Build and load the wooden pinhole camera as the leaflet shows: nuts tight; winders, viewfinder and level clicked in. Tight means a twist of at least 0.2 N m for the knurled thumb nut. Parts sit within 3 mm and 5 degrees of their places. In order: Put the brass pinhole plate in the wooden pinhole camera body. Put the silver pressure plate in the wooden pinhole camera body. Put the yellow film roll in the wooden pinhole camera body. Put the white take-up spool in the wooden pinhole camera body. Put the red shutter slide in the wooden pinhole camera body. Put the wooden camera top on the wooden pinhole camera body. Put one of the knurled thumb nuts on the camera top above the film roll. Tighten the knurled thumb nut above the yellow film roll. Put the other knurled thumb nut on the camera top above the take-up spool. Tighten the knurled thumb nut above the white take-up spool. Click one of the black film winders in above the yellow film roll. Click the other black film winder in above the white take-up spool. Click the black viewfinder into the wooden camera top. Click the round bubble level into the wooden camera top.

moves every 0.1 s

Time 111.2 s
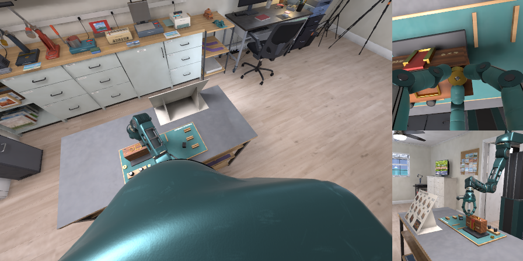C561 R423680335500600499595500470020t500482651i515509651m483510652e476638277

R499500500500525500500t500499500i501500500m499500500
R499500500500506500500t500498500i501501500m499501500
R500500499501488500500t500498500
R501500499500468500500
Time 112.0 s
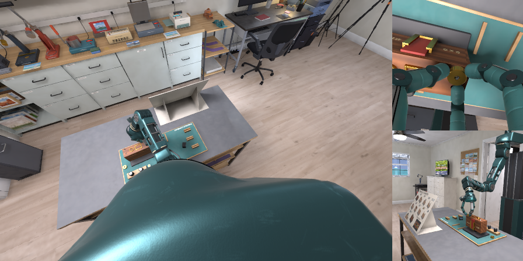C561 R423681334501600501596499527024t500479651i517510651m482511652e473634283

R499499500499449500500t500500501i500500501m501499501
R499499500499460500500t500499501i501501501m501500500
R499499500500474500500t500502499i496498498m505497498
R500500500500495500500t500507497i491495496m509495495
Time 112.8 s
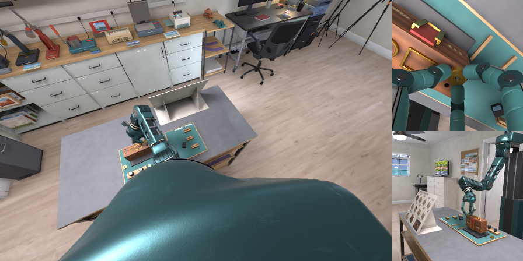C561 R423680334500600500589500545020t500482651i515508651m483510652e472632286

R500500500500556500500t500504498i494496497m509495496
R500500499500556500500t500505498i492496496m510494495
R500500499501552500500t500504498i494497497m508496496
R499500500501540500500t500501500i498499499m502499499
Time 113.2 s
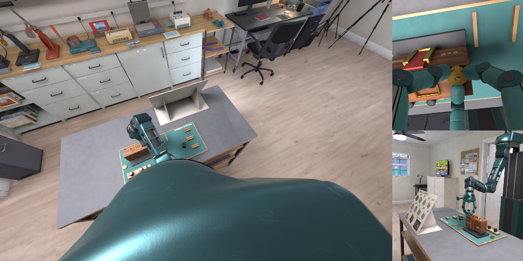C561 R423680334500600499595499470020t500482651i515509651m483510652e475638276

R499500500501526500500t500499500i501500500m499500500
R499500500500514500500t500498500m499501500
hold
Rt500499500
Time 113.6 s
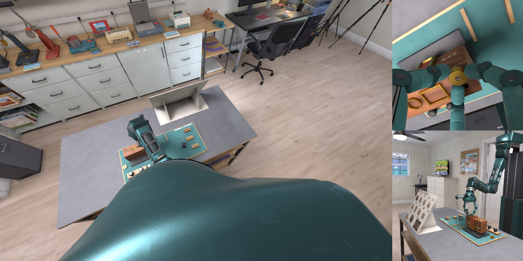C561 R422680335500600500585500447024t500480651i516509651m482511652e475639274

Rt500501500
R500500499500498500500t500501500
R500500499500492500500
R500500500500482500500
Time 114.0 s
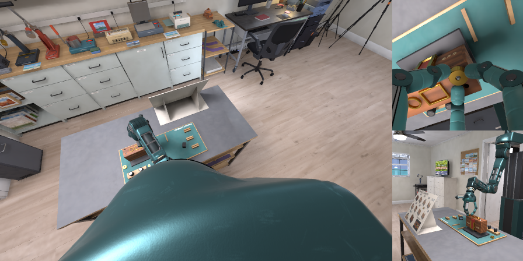C561 R422680334500600500587500451023t500481651i517510651m481511652e475639274

R501500500500468500500
R500500500500455500500
R500500500500446500500
R500500500499443500500
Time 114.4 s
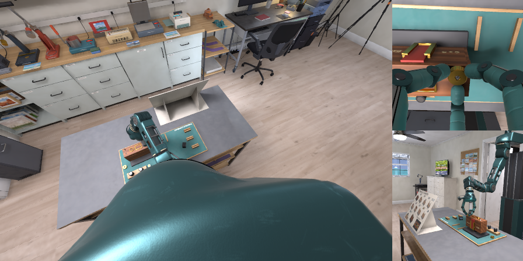C561 R423680334501600500600499507024t500480651i517510651m482511652e474636281

R500500501499444501500
R499500501499448501500t500497502i502501501m501499501
R500500500500460500500t500499501i500500501m501499500
R500499500500475500500t500503499i496497498m505497498
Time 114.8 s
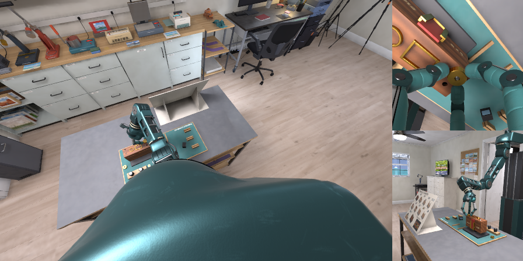C561 R423680334500600500571500570025t500478652i517510652m482511653e469628290

R500499500500495500500t500508497i490494496m510494495
R500499500500513500500t500508497i490494495m510494495
R500500500500532500500t500505498i493496497m508495496
R500500500500545500500
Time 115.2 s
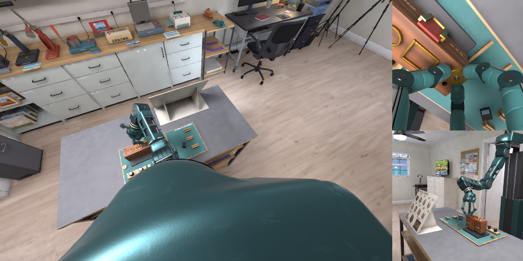C561 R423680334500600500579500561020t500481651i515508651m483510652e470630289

R500500500500554500500t500505498m509495496
R500500499500557500500t500506497i492496496m510494495
R500500499500556500500
R499500500500552500500t500505498i494497497m507496496
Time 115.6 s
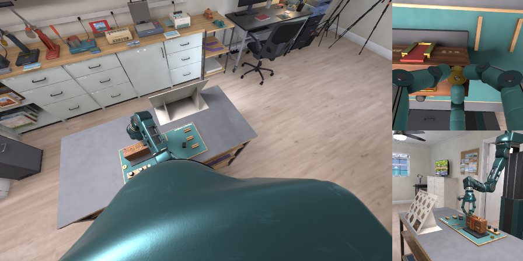C561 R423680335500600499599500487020t500482651i515508651m484509652e475637279

R499500500501540500500t500501500i498499499m502499499
R499500500501525500500t500499500i501500500m499500500
R499500500501506500500t500498500i501501500m499501500
R499500500500487500500
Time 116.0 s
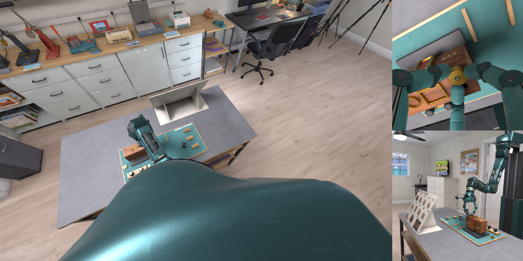C561 R422680335500600500587500451023t500481651i516509652m482510652e476639274

R500500500500468499500
R500500500500455500500
R500500500500447500500
R500500500499443500500
